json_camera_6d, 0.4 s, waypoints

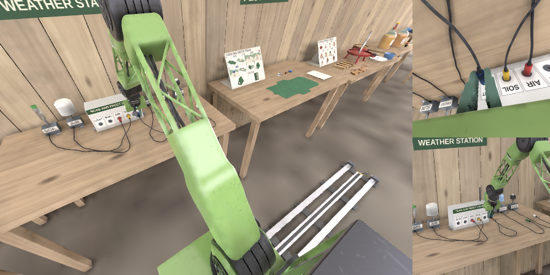R -417 -133 1025, -16 49 86, -88 33 -35, 14. Base. Camera 670, 0 -73 -68
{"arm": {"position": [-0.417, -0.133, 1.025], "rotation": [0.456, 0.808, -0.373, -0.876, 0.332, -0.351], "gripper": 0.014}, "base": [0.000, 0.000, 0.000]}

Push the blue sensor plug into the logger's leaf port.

{"arm": {"position": [-0.561, -0.080, 0.963], "rotation": [0.495, 0.794, -0.353, -0.849, 0.355, -0.391], "gripper": 0.000}, "base": [0.000, 0.000, 0.000]}
